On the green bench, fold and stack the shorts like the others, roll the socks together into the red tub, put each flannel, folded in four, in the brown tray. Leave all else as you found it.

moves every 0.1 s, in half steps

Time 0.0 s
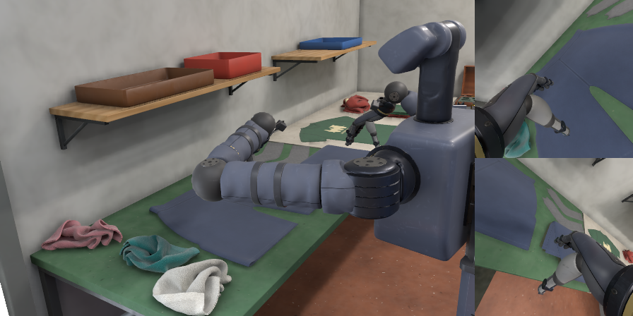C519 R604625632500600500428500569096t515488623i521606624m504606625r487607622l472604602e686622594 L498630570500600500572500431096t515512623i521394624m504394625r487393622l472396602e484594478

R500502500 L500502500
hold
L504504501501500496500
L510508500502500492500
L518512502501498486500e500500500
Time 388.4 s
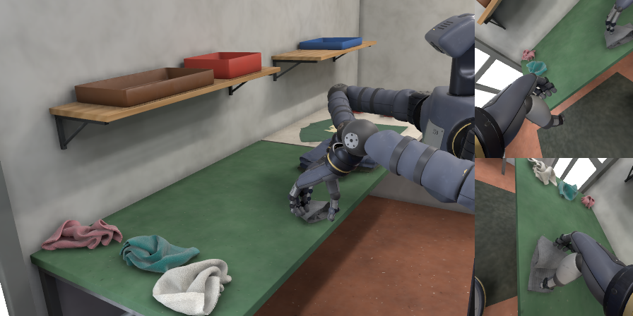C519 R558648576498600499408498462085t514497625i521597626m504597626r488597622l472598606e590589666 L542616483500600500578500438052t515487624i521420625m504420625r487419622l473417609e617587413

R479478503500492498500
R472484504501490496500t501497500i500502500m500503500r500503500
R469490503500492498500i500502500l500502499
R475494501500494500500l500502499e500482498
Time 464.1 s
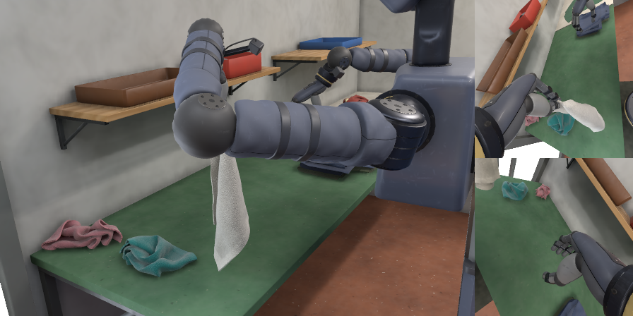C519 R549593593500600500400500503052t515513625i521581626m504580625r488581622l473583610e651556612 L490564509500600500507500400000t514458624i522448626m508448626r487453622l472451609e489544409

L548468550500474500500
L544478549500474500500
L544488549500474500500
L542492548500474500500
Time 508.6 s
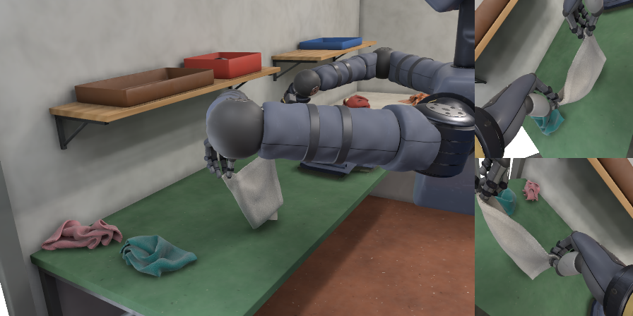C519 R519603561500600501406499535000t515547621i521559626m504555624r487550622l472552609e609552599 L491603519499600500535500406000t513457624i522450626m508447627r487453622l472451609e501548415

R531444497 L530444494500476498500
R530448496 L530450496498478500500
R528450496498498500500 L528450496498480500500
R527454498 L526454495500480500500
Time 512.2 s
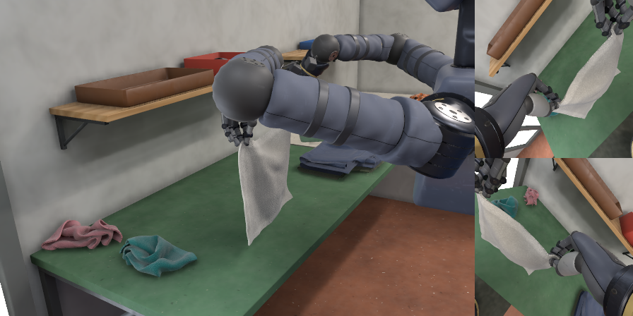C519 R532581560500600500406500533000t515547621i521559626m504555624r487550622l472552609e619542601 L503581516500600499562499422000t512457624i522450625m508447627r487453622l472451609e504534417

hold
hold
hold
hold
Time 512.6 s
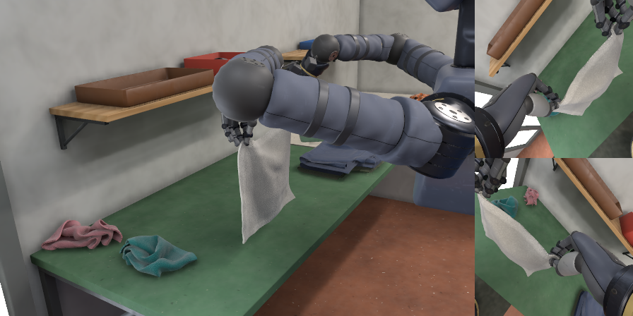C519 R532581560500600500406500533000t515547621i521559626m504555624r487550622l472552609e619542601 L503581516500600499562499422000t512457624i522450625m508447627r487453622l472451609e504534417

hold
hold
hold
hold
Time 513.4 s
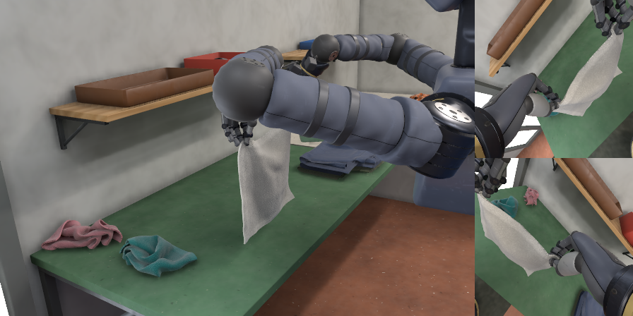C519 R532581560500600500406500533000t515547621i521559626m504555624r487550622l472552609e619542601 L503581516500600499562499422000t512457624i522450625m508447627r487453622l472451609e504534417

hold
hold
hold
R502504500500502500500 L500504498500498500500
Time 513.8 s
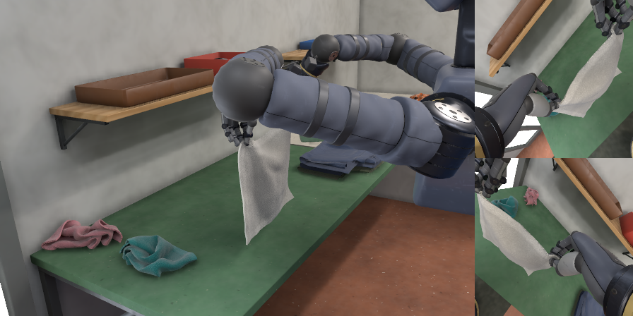C519 R532581560500600500406500533000t515547621i521559626m504555624r487550622l472552609e619542601 L503581516500600499562499422000t512457624i522450625m508447627r487453622l472451609e504534417

R504506501500506500500 L499506496502494500500
R503508503500508500500 L499508494502492500500
R504508501500508500500 L499508494500492500500
R506508501500508500500 L501510494500492500500
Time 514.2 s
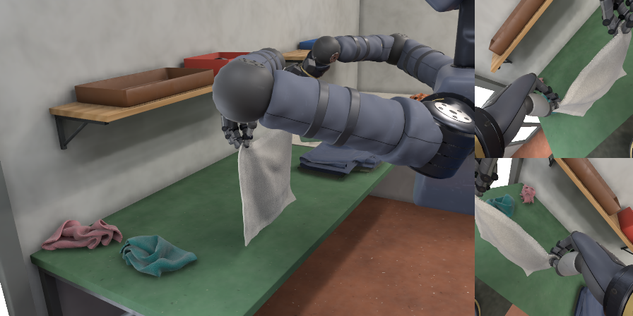C519 R533582560500600500408500538000t515547621i521559626m504555624r487550622l472552609e619542601 L502582515500600500566500425000t512457624i522450625m508446627r487453622l472451609e504534416

R505508503500508500500 L501510494500492500500
R505508503500508500500 L499508494500492500500
R504508501500506500500 L499508496500494500500
L501506496500496500500
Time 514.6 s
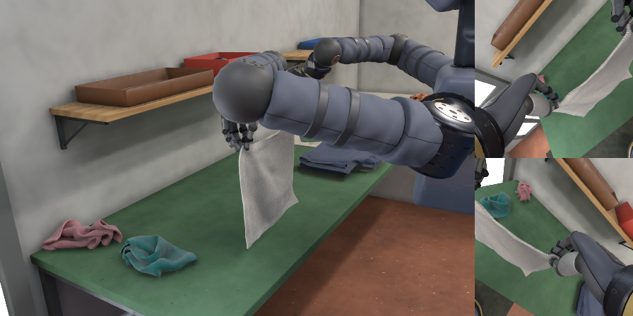C519 R533584561500600500410500543000t515547621i521559626m504555624r487550622l472552609e619542601 L502584514500600501570500428000t512457624i522451625m509446627r487453622l472451609e504534416

hold
R502502500
hold
hold
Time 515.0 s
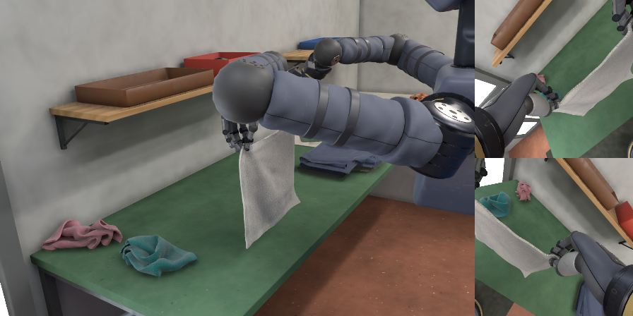C519 R534584561500600500410500543000t515547621i521559626m504555624r487550622l472552609e619542601 L503584514500600500570500429000t512457624i522451625m509446627r487453622l472451609e504534416

hold
hold
hold
hold
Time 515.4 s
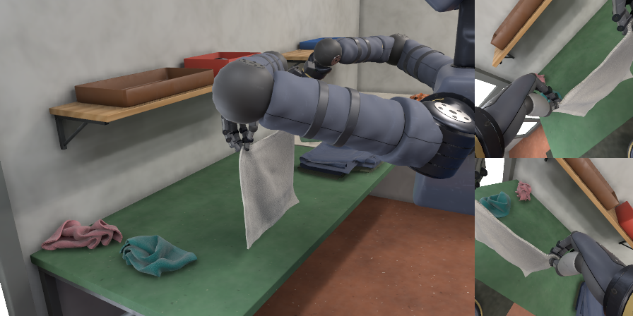C519 R534584561500600500410500543000t515547621i521559626m504555624r487550622l472552609e619542601 L502584514500600500570500429000t512457624i522451625m509446627r487453622l472451609e504534416

hold
hold
hold
hold
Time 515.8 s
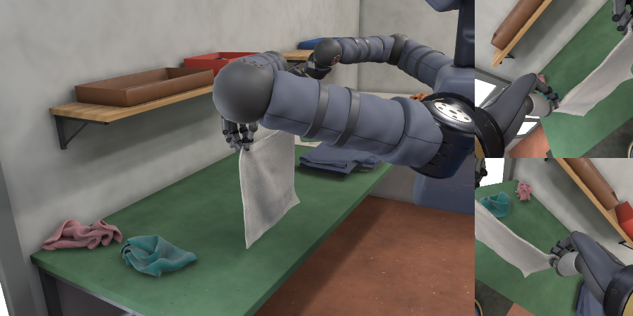C519 R534584561500600500410500543000t515547621i521559626m504555624r487550622l472552609e619542601 L503584514500600500570500429000t512457624i522451625m509446627r487453622l472451609e504534416

hold
hold
hold
hold
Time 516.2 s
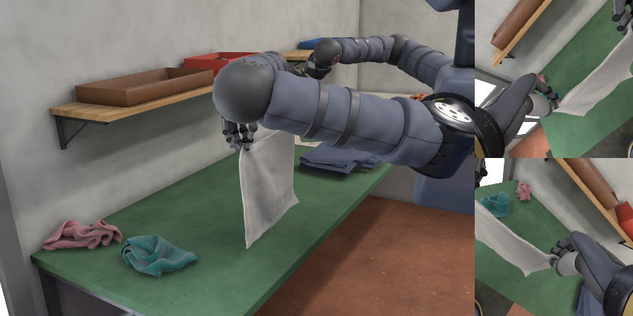C519 R534584561500600500410500543000t515547621i521559626m504555624r487550622l472552609e619542601 L503584514500600500570500429000t512457624i522451625m509446627r487453622l472451609e504534416

hold
hold
R505514507e510496502 L506514508
R509528516e517504506 L511528515
R510534521e517510506 L510534519
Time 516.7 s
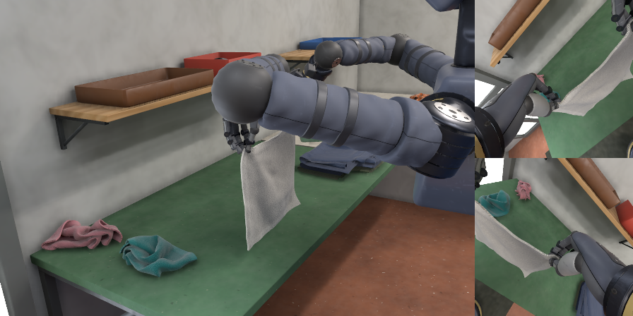C519 R534585561500600500410500543000t515547621i521559626m504555624r487550622l472552609e621543602 L503585514500600500570500429000t512457624i522451625m509446627r487453622l472451609e503535418

R508536518 L508534520
R505536513502502502500 L503534515
R500536510 L498536510
R492536508500500500500 L492538506
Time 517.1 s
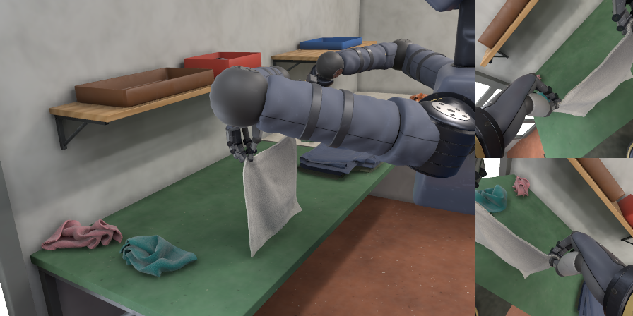C519 R535593565499600500410499544000t515547621i521559626m504555624r487550622l472552609e624547603 L504593518500600500570500429000t512457624i522451625m509446627r487453622l472451609e502538422

R486538509 L488540510
R480542514 L481540512
R476542517 L476540515e498510518
R474542517 L474540517
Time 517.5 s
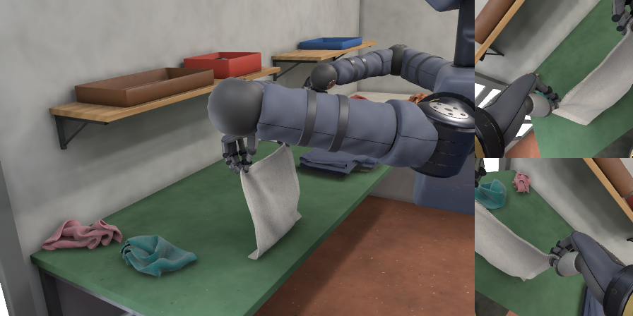C519 R531602568500600500410500543000t515547621i521559626m504555624r487550622l472552609e621551603 L501601521500600500570500429000t512457624i522451625m509446627r487453622l472451609e501542424

R474540517 L473542519
R473542519 L471542518
R471542520e484508497 L469542520
R469542522 L469542522
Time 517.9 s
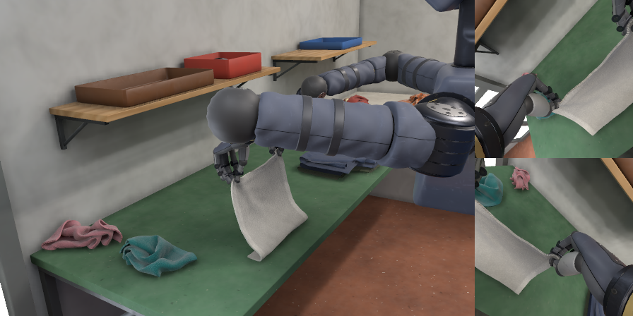C519 R525610572500600500410500543000t515547621i521559626m504555624r487550622l472552609e618555602 L494610525500600500570500429000t512457624i522451625m509446627r487453622l472451609e500547428

R466540523 L469542522
R466542523 L467542521
R466542523 L464540523
R466542523 L464542523e501512525
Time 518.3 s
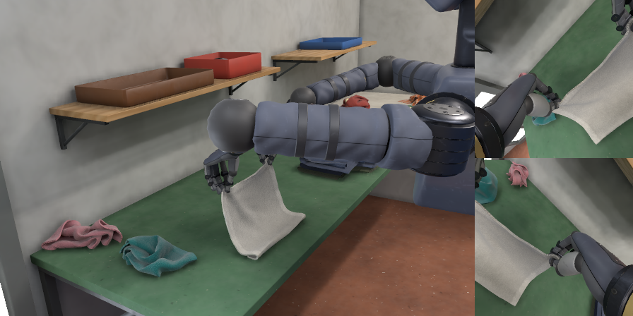C519 R518619577500600500410500543000t515547621i521559626m504555624r487550622l472552609e613559601 L487619530500600500570500429000t512457624i522451625m509446627r487453622l472451609e499552433

R466540523 L466540523
R467540521 L469540522
R469540522 L469540522
R469538520 L469540520
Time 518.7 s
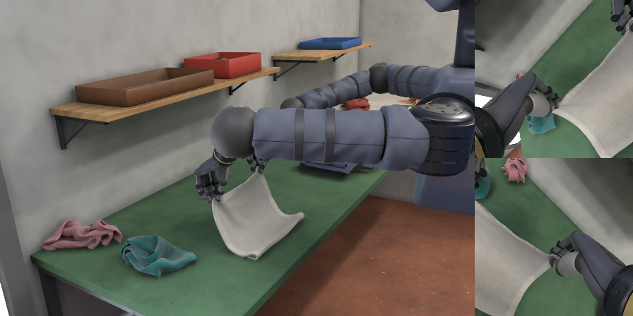C519 R511627582500600500410500543000t515547621i521559626m504555624r487550622l472552609e608563599 L480627535500600500570500429000t512457624i522451625m509446627r487453622l472451609e500557439

R469538520e478510489 L469538520
R471536520e476506488 L471536520
R471534518 L471534518
R473532519 L471532518
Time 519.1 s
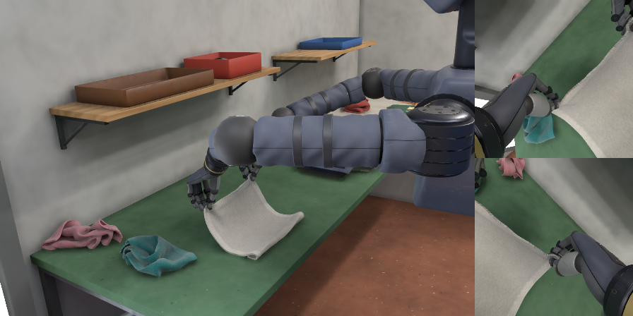C519 R504634586500600500410500543000t515547621i521559626m504555624r487550622l472552609e602567596 L473635539500600500570500429000t512457624i522451625m508446627r487453622l472451609e501563445

R474530517 L473530519
R476528517 L476528517
R476526517 L476526515e508506528
R474524517 L474524517e510504531
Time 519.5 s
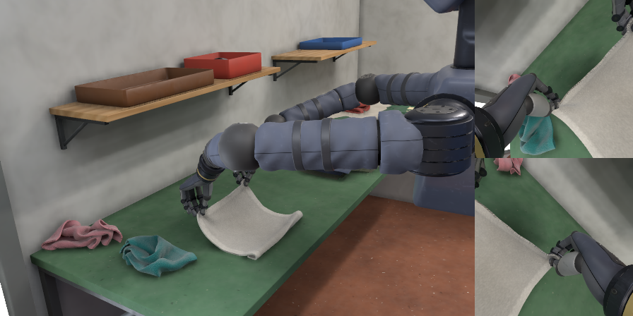C519 R499640590500600500410500543000t515547621i521559626m504555624r487550622l472552609e597570593 L468640543501600500570500429000t512457624i522451625m508446627r487453622l472451609e502567451

R474522517 L476522517e508516526
R476524515 L476522515e509518525
R476516517 L476518515
R485508511 L485510511
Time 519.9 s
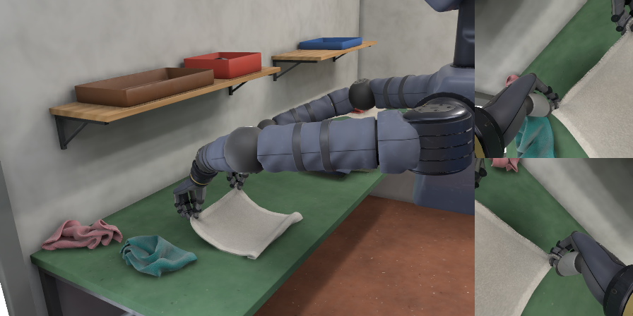C519 R493644593500600500410500543000t515547621i521559626m504555624r487550622l472552609e592573589 L462644546500600500570500429000t512457624i522451625m508447627r487453622l472451609e505571457

hold
hold
hold
R500502500
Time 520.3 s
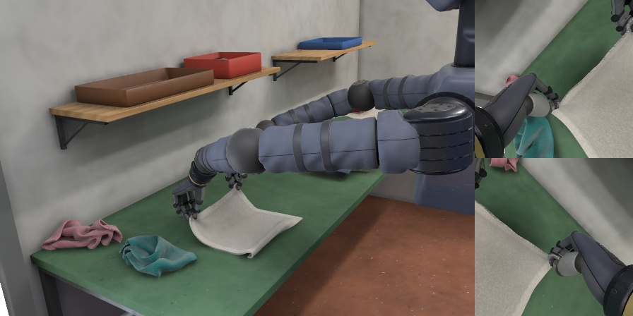C519 R493645594500600500410500543000t515547621i521559626m504555624r487550622l472552609e592574588 L462645547500600500570500429000t512457624i522451625m508447627r487453622l472451609e505571457

L498502500
hold
R498500502502500502500 L498500502
R493494505 L493494505502500502500
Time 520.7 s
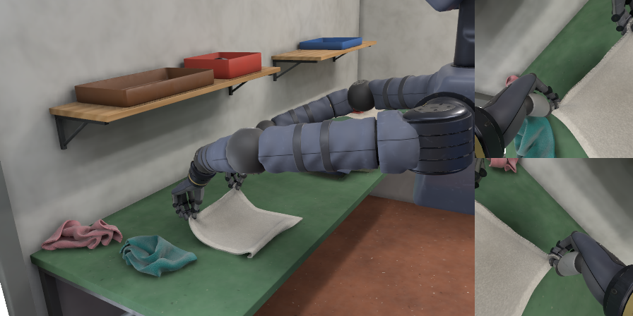C519 R492644594499600501410499543000t515547621i521559626m504555624r487550622l472552609e592574588 L461644547500600501570500429000t512457624i522451625m508447627r487453622l472451609e505571458

R490490508503500505500 L488490508503500505500
R486486509503500507500 L484486509505500505500
R483484511503500507500 L483484511505500505500
R483482513505500507500 L483482511506500508500
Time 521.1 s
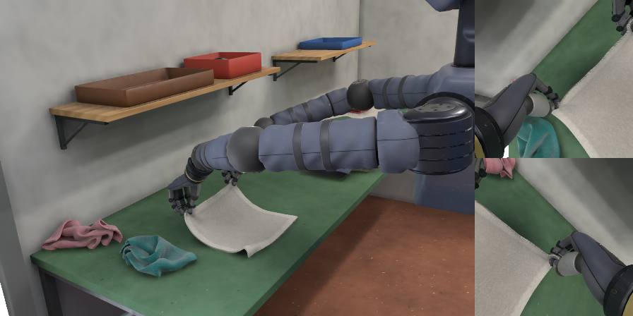C519 R489641596494600503410494543000t515547621i521559626m504555624r487550622l472552609e591573588 L458641549496600504570506429000t512457624i522451625m508447627r487453622l472451609e505571458

R483484511504500509500 L481482510506500508500
R483484511504500509500 L481484510506498508500
R485486511505500507500 L483484511505498505500
R488488510503500505500 L488488510505500505500
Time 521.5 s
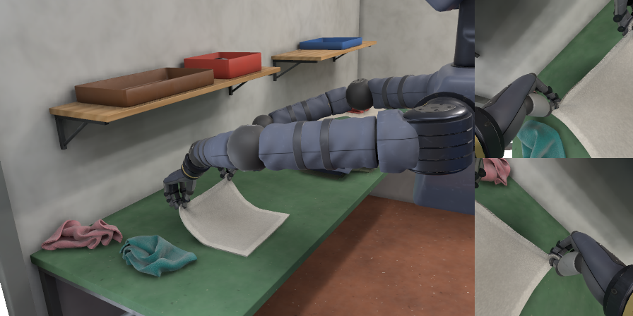C519 R485637599489599506410488543000t515547621i521559626m504555624r487550622l472552609e591573588 L454637551491599508570512430000t512457624i522451625m508447627r487453622l472451609e506570459

R490492506501500504500 L490490508
R493496503
L498500502
hold
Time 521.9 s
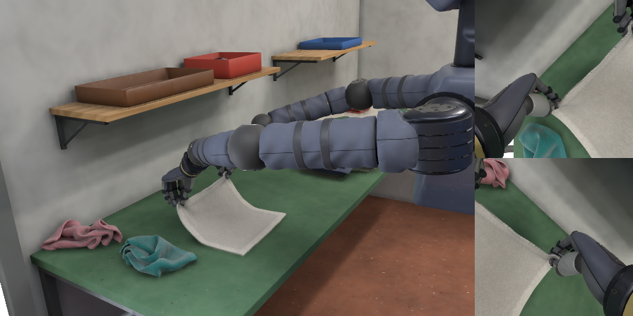C519 R484636599488599506411486543000t514547621i521559626m504555624r487550622l472552609e590572587 L453636552490599509570513429000t512457624i522451625m508447627r487453622l472451609e506570460

hold
R512500494502500500500 L510500494502498500500
R521498490502500502500 L521500486
R523496487 L526498483502496502500
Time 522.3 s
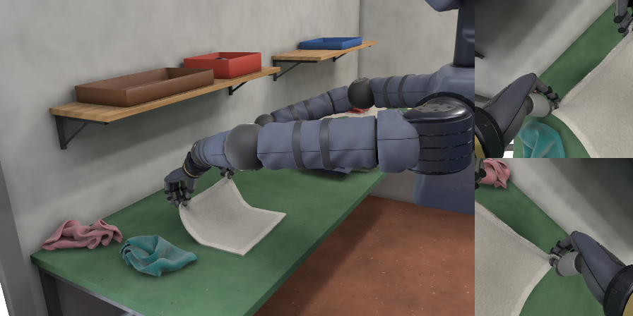C519 R487636598486599507411485543000t514547621i521559626m504555624r487550622l472552609e592572589 L456636550490599510570514430000t512457624i522451625m508447627r487453622l472451609e505569457

R523498487 L526500483502496502500
R523500487502500502500 L528502484502496500500e490480473
R523502487e523488517 L528502484502496500500
R526502485e523488515 L529500482502496502500
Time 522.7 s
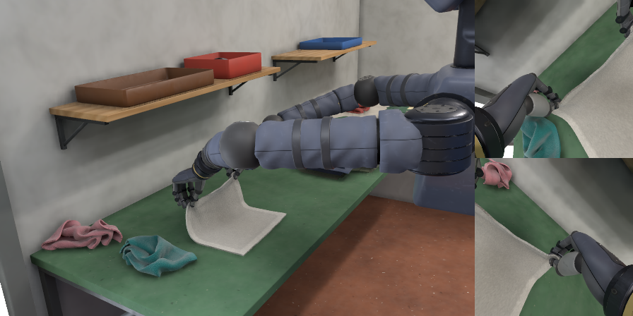C519 R492635595485599507411483542000t514547621i521559626m504555624r487550622l472552609e597571593 L462635547488599511572516433000t512457624i522451625m509446627r487453622l472451609e502567451

R528500484e523490515 L531502480
R530502484500500502500e527492516 L533502481502496500500
R530502484502500502500 L535504481502496500500
R531504482503500505500 L535504479503498503500
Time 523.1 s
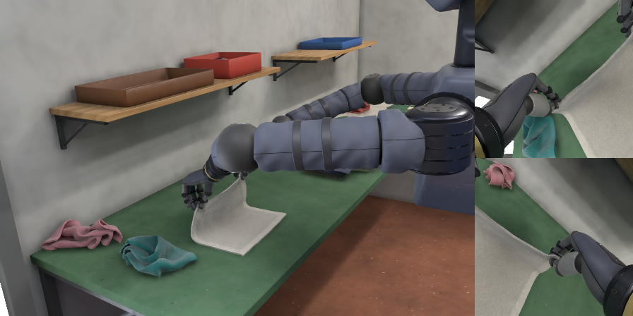C519 R498635592484598508411482542000t514547621i521559626m504555624r487550622l472552609e603571596 L469635543486598512574518435000t512457624i522451625m509446627r487453622l472451609e501566446

R533508481503500507500 L538508478505498505500
R535510481503500507500 L538510476506498508500
R535514481505500507500 L538514476506500508500
R535518479504500509500 L540518476505500507500
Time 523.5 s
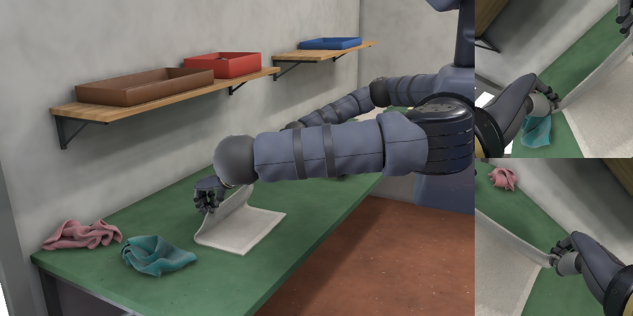C519 R505637588478597511413475542000t515547621i521559626m504555624r487550622l472552609e609574599 L477637538481597517573525436000t512457624i522451625m509446627r487453622l472451609e500569439

R535520479504500509500 L540520478505500505500e499510479
R535520481504500509500 L538520478507500506500
R533522483504500509500 L536522477506500508500
R531524482505500507500e523510505 L535522479506500508500
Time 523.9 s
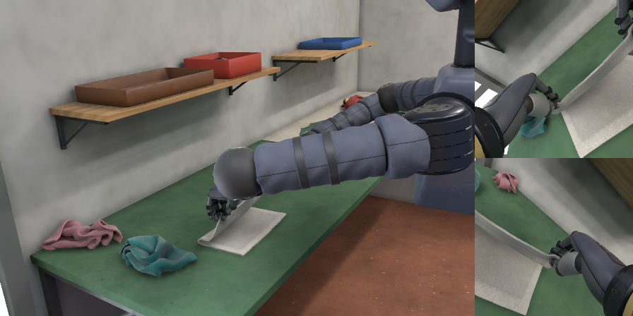C519 R512641584471595514415468541000t515547621i521559626m504555624r487550622l472552609e616579600 L485641534476595521571532438000t512457624i522451625m509446627r487453622l472451609e500574434

R528524484503500507500e522512503 L533524481507500506500
R526526483503500507500e522514503 L531528482505500505500
R526530485503500507500e522520501 L529530482505500505500
R525530489505500507500r500499500 L526530483505500505500
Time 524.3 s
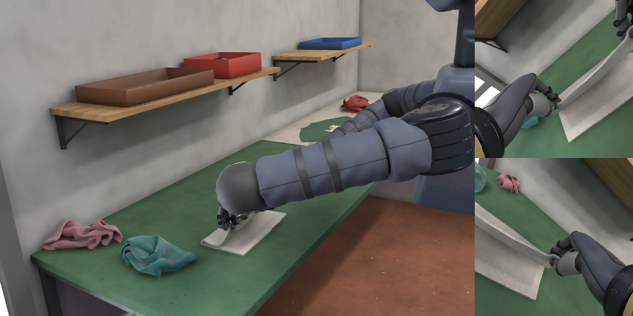C519 R518646581467593516416463540000t514547621i521559626m504555624r487550622l472552609e621583600 L491646530472593525570537439000t512457624i522451625m509446627r487453622l472451609e501580431

R521528488505500507500 L523530487505500505500
R517530489503500507500 L519528488505500507500
R514530491503500505500 L517528489
R514530493501500504500 L514530491503500503500e504512499
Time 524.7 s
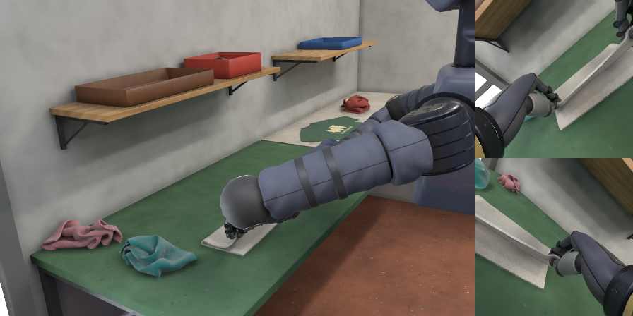C519 R521652579463591519418458539000t514547621i521559626m504555624r487549622l472552609e624589599 L495652528469591527568541440000t512457624i522451625m509446627r487453622l472451609e503586430

R512528494501500504500 L512530494503500503500
R509530496 L510530494503500503500
R507528495502500502500 L508528494502500502500
R505518497 L505520495502500502500
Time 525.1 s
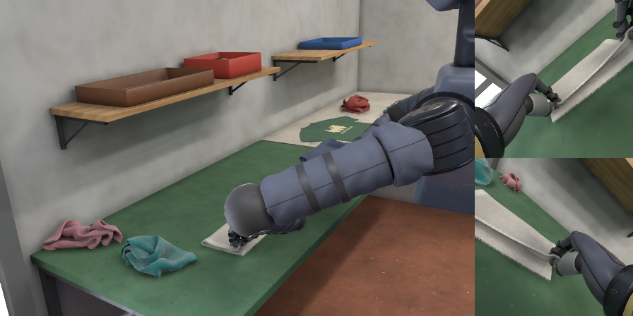C519 R523657578461590519419456539000t514547621i521559626m504555624r487549622l472552609e625593598 L497657527467590529567544441000t512457624i522451625m509446627r487453622l472451609e504590430

hold
hold
hold
R500502500497500495500t506530482i498474488m500490495r500501500l500501500 L500502500493500494500t509461476i497522488m496515491r500499500l500499500
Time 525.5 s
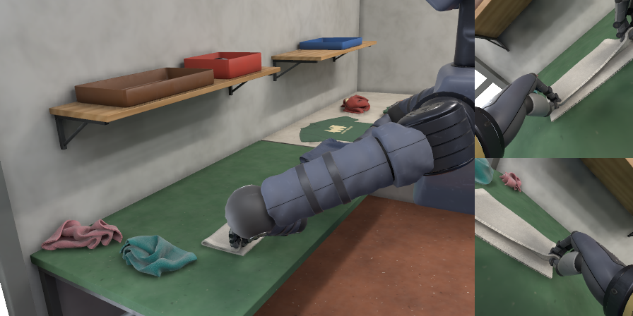C519 R523658577461590519419457539000t514547621i521559626m504555624r487549622l472552609e625593597 L497658526467590529567544441000t512457624i522451625m509446627r487453622l472451609e505591430

R502504500494500488500t503514493i499484493m500496498r500505500l500505500 L502502498488500489500t506476489i498512494m496510494r500497500l500497500
R504504499493500486500t501494501i499496498m500502500r500508500l500507500 L503502497489500487500t503501498i499495499m496498497r500494499l500489500
R507504497493498484500t501487503i499500499m501504501r500508500l500508500e490472510 L503502495489500487500t503504500i499495500m496499498r500492500l500494500
R507502497493498484500t500482504i498504499m501508501r500509500l500506500 L505502495489500487500t505513501i498486500m498492498r500491500l500490500
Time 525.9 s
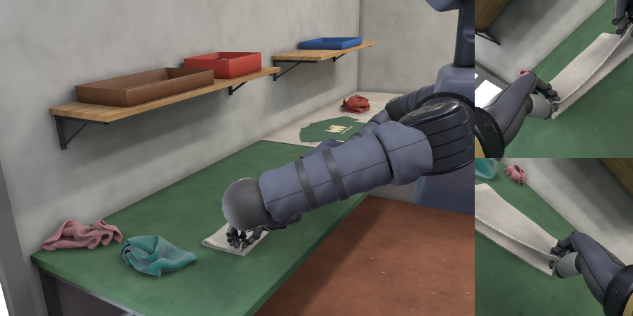C519 R524658577471594514414467540004t515539623i521558625m504558625r487557622l472559609e624590599 L498658525476595521571532437001t513460623i521445625m505444625r488446622l472443609e503587430

R505502497493500486500t500485503i499503500m500505501r500505500l500506500 L505502495490500488500t505509501i499492500m498497499r500493500l501496500e490470506
R505502495493500486500t500490501i500506500m500506500r500507500l500507500 L505502497490500490500t503513501i499488500m499491500r500491500l500493500
R507502495495500487500t500498500i501503500m500502500r500504500 L505502497490500490500t500504500i500496500m500497500l500494500
R507502495494500488500t500497500i501506500m500505500r500506500l500506500 L507502495490500490500t499506500i500495500m501493500r500491500l500492500
